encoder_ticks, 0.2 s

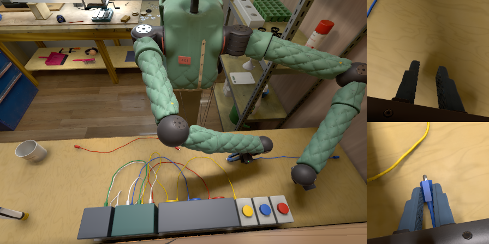R joints 87 -10 -117 88 -87 98 10, 567 224 997, -1 -57 -82, -100 2 0, 15. L joints 93 61 -118 101 -114 93 -33, 716 554 1046, -12 56 -82, 98 20 0, 25. Torso joints 891. Base. Camera 928 -90 1909, -57 4 -82, 5 100 2
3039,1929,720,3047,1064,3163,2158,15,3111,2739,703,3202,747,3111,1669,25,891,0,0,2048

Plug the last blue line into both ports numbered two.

3076,1982,726,3121,1062,3166,2148,0,3111,2739,703,3202,747,3112,1669,25,891,0,0,2048
